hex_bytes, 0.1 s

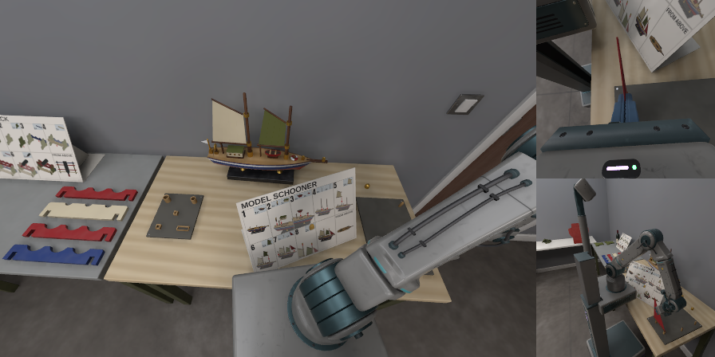R 442 670 251, -57 82 3, 6 1 100, 1. Base. Head -7 51. Camera 800, 0 78 63, 100 0 0

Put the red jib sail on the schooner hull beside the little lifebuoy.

80E7FB7EB800800800FFF800800800800800
